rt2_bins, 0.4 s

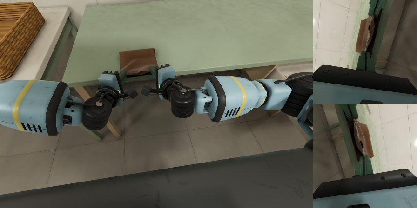R 596 -51 820, 93 29 -23, 24 -1 97, 2. L 590 67 818, 92 -29 -25, -27 -1 -96, 2. Base. Head -8 58. Camera 216 -10 1179, 52 -7 -85, -14 -99 0

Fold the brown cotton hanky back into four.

0 131 128 128 128 128 128 255 131 128 128 128 128 128 251 128 128 128 128 128
